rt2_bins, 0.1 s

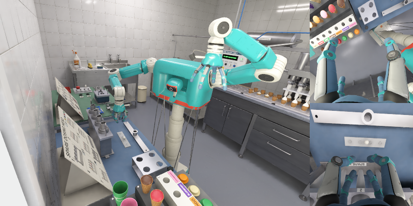R 414 -239 167, 1 0 -100, 90 45 1, 40, tips 0 -26 123, 27 0 123, 0 27 123, -26 0 123. L 390 322 572, 0 0 -100, 0 -100 0, 126, tips 0 73 123, 73 0 123, 0 -73 123, -73 0 123. Base. Camera 1037 540 736, -73 -56 -39, -63 77 8

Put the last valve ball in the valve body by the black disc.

0 124 135 112 128 128 128 175 128 128 128 128 128 128 128 128 128 128 128 128 128 128 128 128 128 128 0 128 128 128 128 128 128 128 128 128 128 128 128 128 128 128
